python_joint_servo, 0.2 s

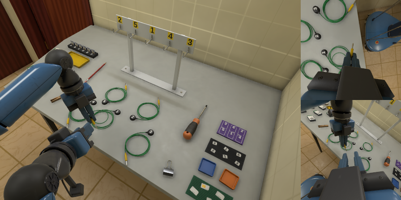R joints -53 -17 120 -18 -48 -9, 376 96 974, 67 51 -54, 74 -51 43, 22. L joints 8 3 98 19 -102 -107, 449 197 869, 0 -33 -94, -98 21 -7, 7. Torso joints 757. Camera 269 -224 1424, 52 42 -74, 65 -76 2
right.servo_j([-0.934, -0.300, 2.086, -0.322, -0.833, -0.163])
right.gripper.move(0.022)
left.servo_j([0.147, 0.045, 1.702, 0.340, -1.782, -1.871])
left.gripper.move(0.007)
torso.move(0.757)

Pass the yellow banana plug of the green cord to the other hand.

right.servo_j([-0.935, -0.301, 2.086, -0.325, -0.833, -0.160])
left.servo_j([0.098, 0.051, 1.656, 0.269, -1.765, -1.782])
left.gripper.move(0.000)
